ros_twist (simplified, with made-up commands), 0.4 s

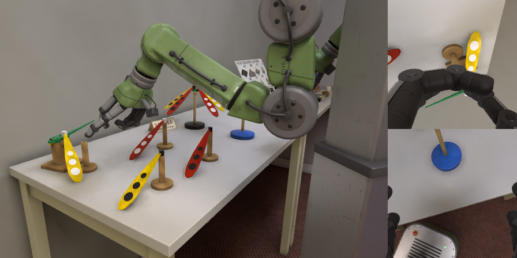R 404 -189 1019, 53 32 -79, 38 -92 -11, 126, tips 18 -74 147, 18 74 147, -18 74 147, -18 -74 147. L 309 431 949, 39 38 -84, -45 87 19, 47, tips 18 84 142, 18 22 103, -18 -21 147, -18 21 146. Base. Camera -427 479 1162, 90 -32 -29, -33 -94 1

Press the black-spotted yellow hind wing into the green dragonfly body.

right_twist: {linear: {x: 0.000, y: 0.000, z: 0.000}, angular: {x: 0.00, y: 0.00, z: 0.00}}
right_gripper: {position: 0.126}
right_thumb: {thumb_x: 0.000, thumb_y: 0.000, thumb_z: 0.000}
right_index: {index_x: 0.000, index_y: 0.000, index_z: 0.000}
right_middle: {middle_x: 0.000, middle_y: 0.000, middle_z: 0.000}
right_ring: {ring_x: 0.000, ring_y: 0.000, ring_z: 0.000}
left_twist: {linear: {x: -0.067, y: -0.066, z: 0.006}, angular: {x: -0.97, y: -0.22, z: 1.23}}
left_gripper: {position: 0.046}
left_thumb: {thumb_x: 0.000, thumb_y: 0.000, thumb_z: 0.000}
left_index: {index_x: 0.000, index_y: 0.000, index_z: 0.000}
left_middle: {middle_x: 0.000, middle_y: 0.000, middle_z: 0.000}
left_ring: {ring_x: 0.000, ring_y: 0.000, ring_z: 0.000}
cmd_vel: {linear: {x: 0.000, y: 0.000}, angular: {z: 0.000}}
